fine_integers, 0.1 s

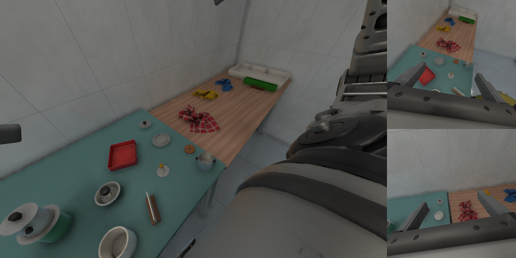R 350 -367 529, 90 7 -43, 14 -98 13, 110. L 369 68 409, 28 -80 -54, -95 -31 -3, 110. Base. Camera 104 -52 510, 56 -45 -70, -63 -78 0
34988,-36731,52919,26046,2933,16583,11000,36867,6777,40904,18990,-14068,10701,11000,0,0,0

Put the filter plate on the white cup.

36757,-36820,51499,26584,2633,16469,11000,36874,6780,40900,18989,-14068,10700,11000,-26,1,-1
